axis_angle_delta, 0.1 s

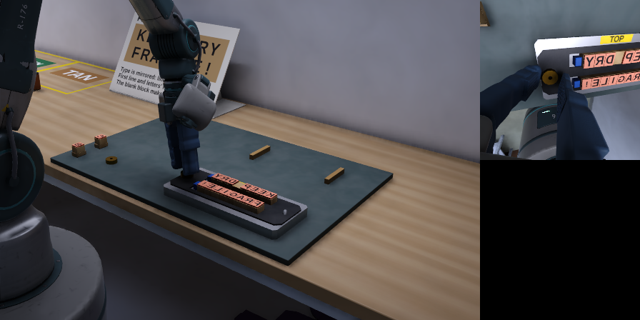R 432 2 60, -7 -20 -98, -29 -93 21, 31. Base. Camera -260 -699 523, 70 58 -41, 64 -77 1

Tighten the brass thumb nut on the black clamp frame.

position: 0.3 0.0 -0.2; rotation: -0.03 -0.03 1.00 11.0
